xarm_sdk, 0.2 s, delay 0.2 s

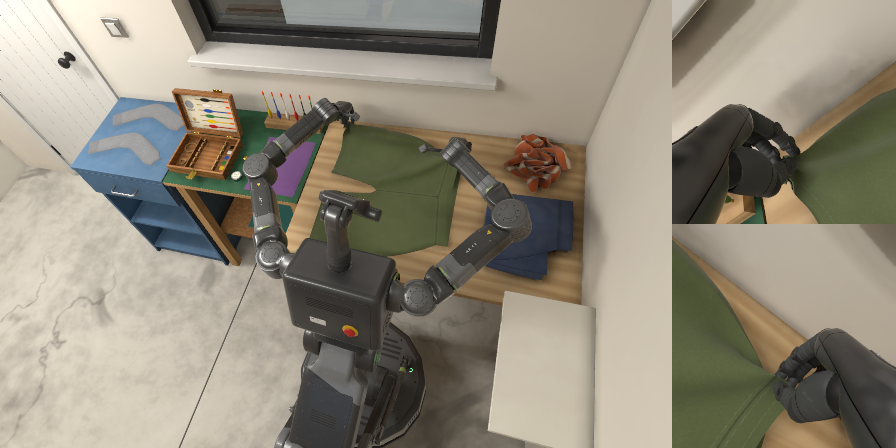R 685 -190 72, 11 1 -99, 99 5 11, 0, tips 17 48 120, 20 61 126, 4 56 124, -12 53 122, -28 55 110. L 749 230 101, 11 0 -99, -99 0 -11, 0, tips 19 -47 121, 27 -58 126, 4 -52 123, -12 -51 122, -27 -53 109. Base. Camera -421 -360 1401, 46 31 -83, 34 -93 -15
right.set_servo_cartesian([685.3, -189.8, 72.3, 173.9, -0.1, 93.2])
right.set_gripper_position(0)
right.move_thumb(16.6, 48.1, 120.3)
right.move_index(19.9, 61.0, 126.1)
right.move_middle(4.2, 56.3, 124.3)
right.move_ring(-12.1, 52.8, 121.7)
right.move_little(-27.7, 54.9, 109.6)
left.set_servo_cartesian([748.7, 229.8, 101.2, -173.6, 0.0, -89.9])
left.set_gripper_position(0)
left.move_thumb(18.8, -47.4, 121.2)
left.move_index(27.2, -58.2, 126.2)
left.move_middle(3.8, -52.0, 123.0)
left.move_ring(-12.3, -50.5, 121.5)
left.move_little(-27.5, -52.9, 109.2)
base.move(0.0, 0.0, 0.0)

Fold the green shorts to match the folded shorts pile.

right.set_servo_cartesian([671.4, -191.1, 95.0, 168.7, 0.1, 93.1])
right.move_thumb(19.5, 69.7, 108.2)
right.move_index(19.6, 38.8, 117.1)
right.move_middle(4.3, 49.2, 121.2)
right.move_ring(-12.1, 52.7, 121.7)
right.move_little(-27.6, 54.8, 109.6)
left.set_servo_cartesian([710.3, 228.0, 142.1, -168.5, -0.2, -90.3])
left.move_thumb(19.4, -72.1, 108.0)
left.move_index(19.7, -36.0, 117.1)
left.move_middle(4.5, -47.4, 120.9)
left.move_ring(-12.3, -49.6, 121.5)
left.move_little(-27.5, -51.9, 109.3)
